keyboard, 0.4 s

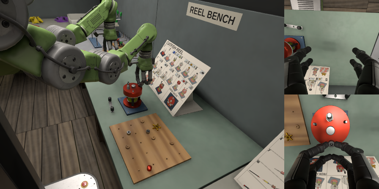R 30 457 757, 0 100 0, -39 0 92, 11, tips 19 -14 146, 18 14 146, -18 5 142, -18 -6 142. L -162 385 949, 0 100 0, -43 0 90, 108, tips 18 62 147, 18 -62 146, -18 -62 147, -18 62 147. Base. Camera 588, 3 57 82, 100 -6 0

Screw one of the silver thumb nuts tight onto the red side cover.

R> a1 s15 e50 x11 thumb 0 -5 2 index 0 6 4 middle 0 7 4 ring 0 -6 4
